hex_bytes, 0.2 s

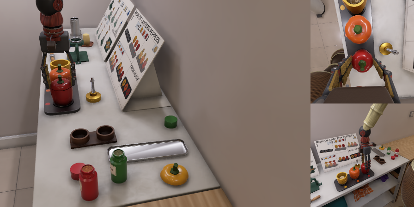R -323 530 1007, 0 100 0, 98 0 20, 72. Camera 630, 2 52 85, 100 -4 0

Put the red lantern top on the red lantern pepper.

7F98038118008008005C1
